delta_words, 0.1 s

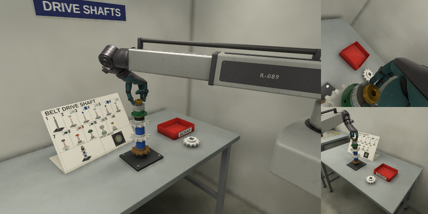R -105 255 832, 10 99 -7, 72 -2 70, 40, tips 14 20 122, 24 75 123, 7 75 123, -9 31 78, -18 32 70. Base. Camera 560, 0 33 94, 100 1 0

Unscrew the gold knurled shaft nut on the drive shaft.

R right 0 tipaway 0 close 9t501505500i500495500m500495500r500500500l500500500 B500500500
